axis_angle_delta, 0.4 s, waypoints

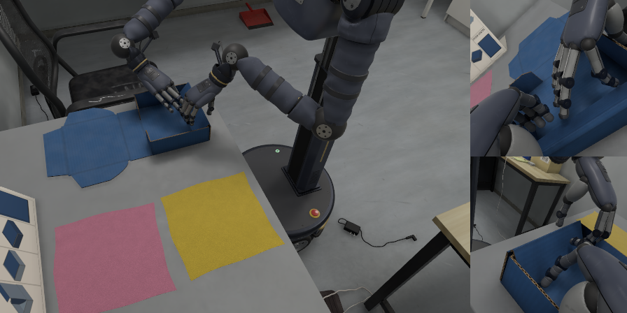R 448 -102 832, -30 4 -95, -43 89 17, 96, tips 14 -11 122, 20 64 125, 4 153 102, -18 145 98, -38 123 85. L 397 27 865, 0 0 -100, -100 -3 0, 51, tips 15 -13 125, 21 -79 126, 4 -79 126, -12 -80 122, -27 -82 109. Base. Camera 621 798 1633, -27 -58 -77, -93 36 6

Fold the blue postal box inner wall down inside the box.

right position: 0.0 0.0 0.0; thumb: 0.0 0.0 0.0; index: 0.0 0.0 0.0; middle: 0.0 0.0 0.0; ring: 0.0 0.0 0.0; little: 0.0 0.0 0.0
left position: -0.1 0.0 -1.8; rotation: -0.77 -0.50 0.40 0.1; gripper: 5.0; thumb: 0.0 -0.1 0.0; index: 0.0 0.0 0.0; middle: 0.0 -0.1 0.0; ring: 0.0 0.0 0.0; little: 0.0 0.0 0.0
base: 0.0 0.0 0.0
